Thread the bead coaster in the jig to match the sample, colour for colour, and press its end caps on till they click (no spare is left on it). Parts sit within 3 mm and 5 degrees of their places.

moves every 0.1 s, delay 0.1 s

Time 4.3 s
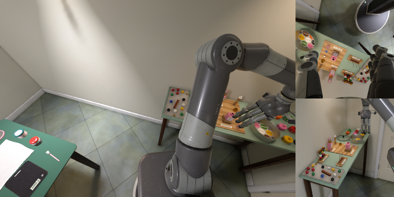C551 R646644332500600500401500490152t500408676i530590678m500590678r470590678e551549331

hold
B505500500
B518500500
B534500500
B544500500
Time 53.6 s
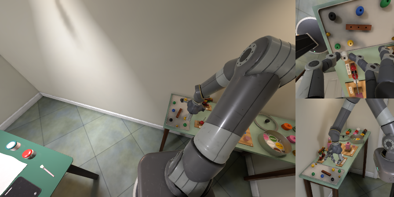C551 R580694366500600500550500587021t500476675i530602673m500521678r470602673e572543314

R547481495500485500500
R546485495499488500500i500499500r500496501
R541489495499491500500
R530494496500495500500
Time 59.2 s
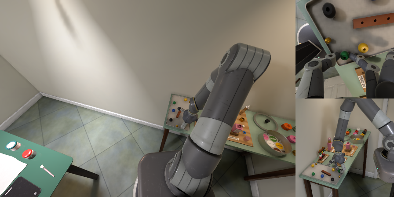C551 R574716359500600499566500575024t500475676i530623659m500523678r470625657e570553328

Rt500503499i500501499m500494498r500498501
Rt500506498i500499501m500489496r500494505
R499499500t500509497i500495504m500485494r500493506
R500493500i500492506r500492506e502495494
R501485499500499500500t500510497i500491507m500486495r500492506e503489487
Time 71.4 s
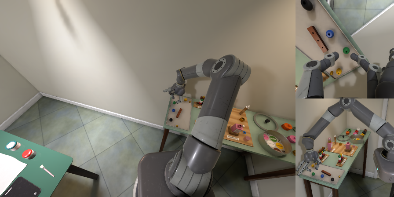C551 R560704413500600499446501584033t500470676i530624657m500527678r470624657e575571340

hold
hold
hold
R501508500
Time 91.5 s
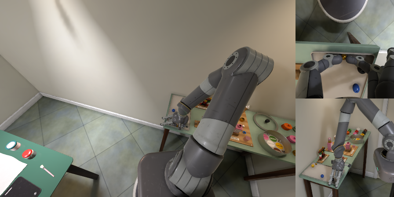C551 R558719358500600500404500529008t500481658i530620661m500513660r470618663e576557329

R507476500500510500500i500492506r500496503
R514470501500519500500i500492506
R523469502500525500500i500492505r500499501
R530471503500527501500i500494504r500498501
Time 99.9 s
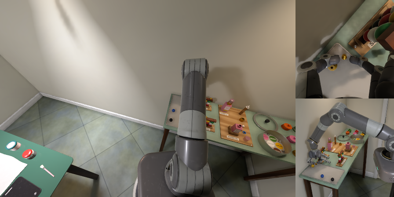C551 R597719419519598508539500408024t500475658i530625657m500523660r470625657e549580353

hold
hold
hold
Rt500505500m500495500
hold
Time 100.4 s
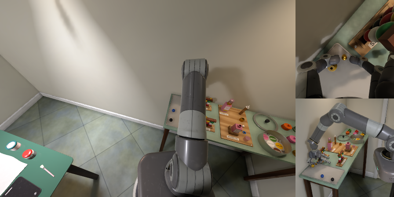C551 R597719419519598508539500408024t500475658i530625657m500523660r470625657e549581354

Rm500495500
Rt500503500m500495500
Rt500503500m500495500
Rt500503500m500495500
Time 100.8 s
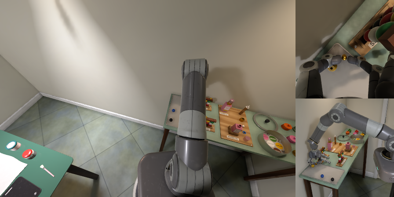C551 R597719419519598508539500408013t500480658i530625657m500516660r470625657e549581354

Rt500504500m500495500
Rt500504500m500495500
Rt500500499m500498499
Rt500502498i500497503m500495497r500496504
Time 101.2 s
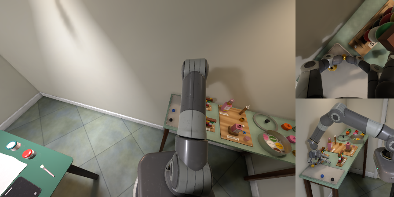C551 R597719419519598508539500408008t500482659i530625657m500513661r470625657e549581354

R500497499i500493506m500495496r500493506
R500490499500499500500t500504498i500493506m500494497r500493506
R499482491500494500500i500492506r500492506
R497476478500487500500i500492506r500492506e511466480
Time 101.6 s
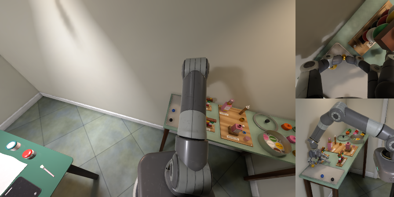C551 R597716418519598509541500409008t500481659i530618662m500513660r470618662e549579353

R498472468500480500500i500492506r500492506e518458471
R502471464500474501500i500492505r500492505e523458466
R505474463499471501500i500494504r500492505e529462463
R508477464499471500500
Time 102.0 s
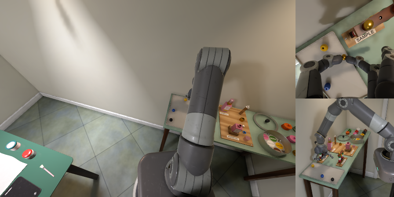C551 R597704404515598515569500427008t500481659i530608669m500513661r470608669e556562342

R510480465499470501500i500496502r500494504
R511482466499470501500
R513483468500471501500
R514485470500471501500i500496502r500499500
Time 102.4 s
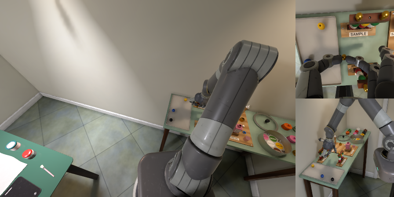C551 R601695389508598519594499465008t500481659i530604672m500513661r470602673e569550324

R514487472500471501500
R514488473499471501500
R515489473499470501500r500499500
R516490473500469501500e531502461
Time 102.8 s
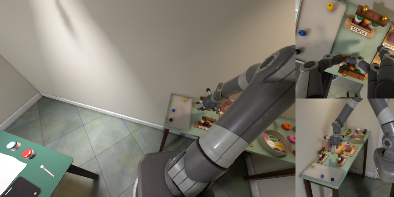C551 R607689377499598520600499510008t500481659i530601674m500513661r470601673e583545307

R517491473500467501500e529505463
R518492475500466501500e525507468
R517494477500466501500e523509473
R516496479499466500500e521511478
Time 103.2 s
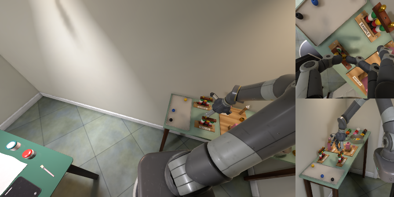C551 R614686366489598518582499557008t500481659i530600674m500513661r470600674e595546292

R516498482499466500500
R514502488500468500500
R512504494500471500500
R508505498499479500500
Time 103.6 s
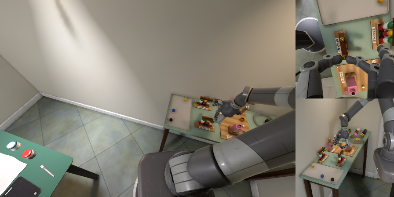C551 R621685359482598510545499589008t500481659i530600674m500513661r470600674e603552284

R504505502499487500500
R501503502500494500500
hold
hold
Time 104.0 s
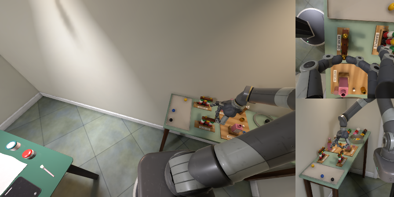C551 R623687359480598506529500596008t500481659i530600674m500513661r470600674e607556285

hold
R498504501
R497507502
R497507501
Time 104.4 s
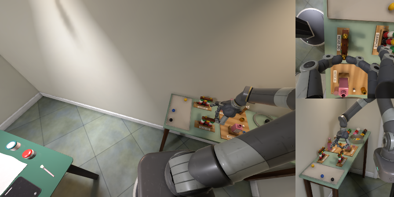C551 R622688359480598506529500596008t500481659i530600674m500513661r470600674e607556285

R499505500
R500505500
R500505500
R500505500
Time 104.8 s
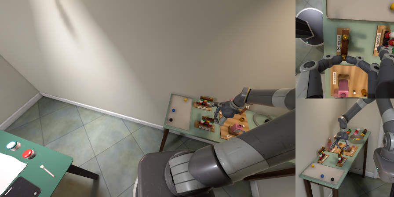C551 R622691359480598506529500596008t500481659i530600674m500513661r470600674e608557286

R500505500t500503498m500496498
Rt500501499m500498499
Rt500499500m500501500
Rt500497500m500502500
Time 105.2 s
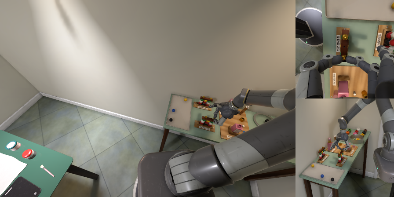C551 R622692359480598506529500596008t500481658i530600674m500513661r470600674e608558287

Rt500496500m500504500
Rt500491500i500509495m500511500r500509495
Rt500494500i500516490m500509500r500517490
Ri500516489r500519488
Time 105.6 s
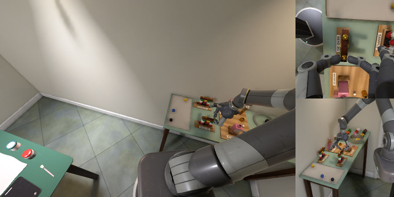C551 R622692359480598506529500596020t500476658i530605672m500519661r470604671e608558287

Rt500499500i500515489r500514490
Ri500510492r500508493
Ri500507495r500505495
Ri500503497
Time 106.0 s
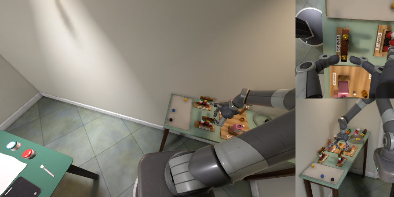C551 R622692359480598506529500596026t500474658i530622659m500523661r470621660e608558287

Rt500501500
R500496500i500501499m500500499r500502499
R500492500
R499486500
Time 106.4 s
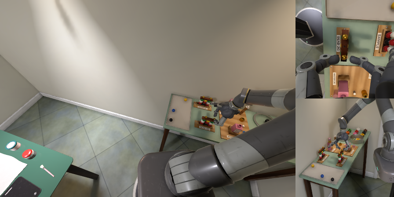C551 R622691359480598506529500596025t500474658i530624657m500523660r470625656e608558287

R499483500
R500488500
hold
hold
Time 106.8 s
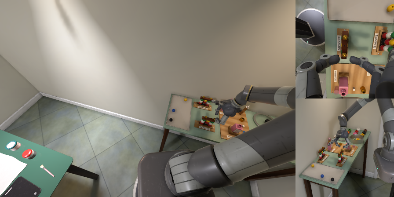C551 R622686359480598506529500596025t500474658i530625657m500523660r470625657e606555285

hold
Rt500499500m500501501
Rt500492508m500508508
Rt500473518m500528518
Rt500449520m500551519
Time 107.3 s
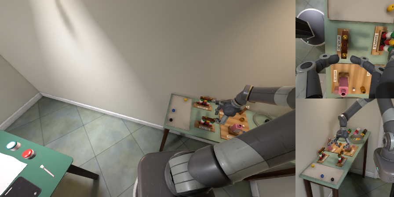C551 R622686359480598506529500596034t500471662i530625657m500528665r470625657e606555285

Rt500444511m500556509
Rt500461502m500539500
Rt500480497m500519497
Rt500490497
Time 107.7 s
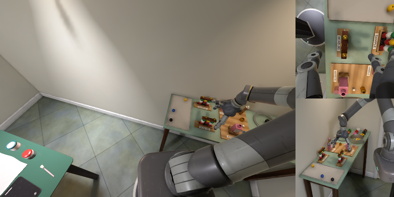C551 R622686359480598506529500596148t500415679i530625657m500586679r470625657e606555285

Rt500494498
Rt500500499m500496500
Rt500510499m500488500
R500499500500500499500m500489500
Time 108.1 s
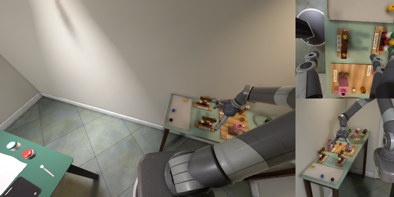C551 R622686359480598506529500596152t500411677i530625657m500587679r470625657e606555285

R500499500500500498500t500510499m500490499
R499499500500500497500t500508499m500489499
R499499500499500497500t500507500m500489500
R499499500499500497500t500507500m500488500
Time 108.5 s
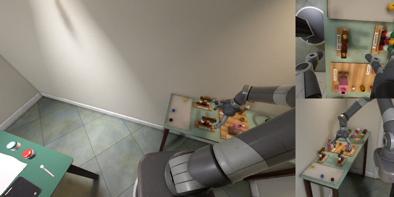C551 R622686359483598506529499596125t500423676i530625657m500572678r470625657e605554286

R500499500500500497500t500507500m500487500e498498500
R500499499500500497500t500507500m500488500
R500499499500500498500t500508500m500488500
R500499501499500497500t500508499m500488500
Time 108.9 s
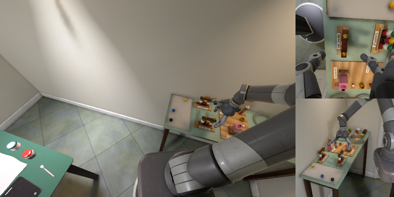C551 R622685359488599506529498596103t500431676i530625657m500557678r470625657e603552286

R500500501499500497500t500509500m500488500
R499500500500500497500t500509500m500488500
R500499499500500497500t500510500m500488500
R500499499500500497500t500510500m500488500
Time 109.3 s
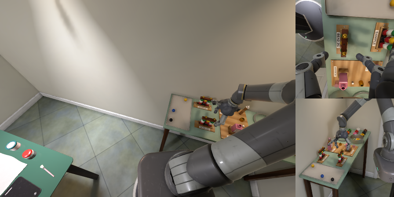C551 R622685359492600505529498596080t500440676i530625657m500543678r470625657e601550287

R499500500500500497500t500510500m500488500
R499500500499500497500t500511500m500488500
R500499500499500497500t500511500m500488500
R500499500500500497500t500512500m500488500
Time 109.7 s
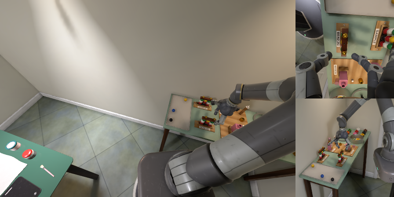C551 R622685359496600504529497596054t500451676i530625657m500529678r470625657e598549289

R500500500500500497500t500512500m500495500
R500500500499500497500t500512500m500495500
R499501501t500513500m500496500
R499502500500500499500t500513500
